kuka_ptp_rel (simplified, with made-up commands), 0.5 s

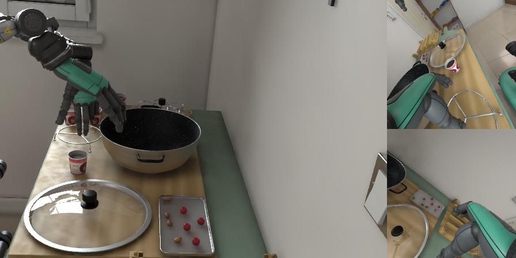R joints 14 103 17 111 96 -73 25, 466 -384 322, 0 0 -100, 100 0 0, 96, tips 15 -12 123, 21 106 124, 4 106 125, -13 107 122, -28 104 102. L joints 72 65 -72 127 88 -56 -17, 388 98 89, 0 0 -100, -26 96 0, 88, tips 15 4 125, 24 -98 125, 7 -98 125, -10 -40 66, -22 -39 60. Torso joints 238. Base. Camera 557 -1308 744, 12 90 -42, 99 -9 9

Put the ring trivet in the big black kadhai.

R: PTP_REL {A1 -0.10, A2 0.09, A3 0.04, A4 -0.03, A5 0.05, A6 0.07, A7 0.01}
L: PTP_REL {A1 -1.56, A2 -0.26, A3 -0.94, A4 -0.60, A5 -1.47, A6 1.44, A7 -0.80}
L: GRIP(87.8)
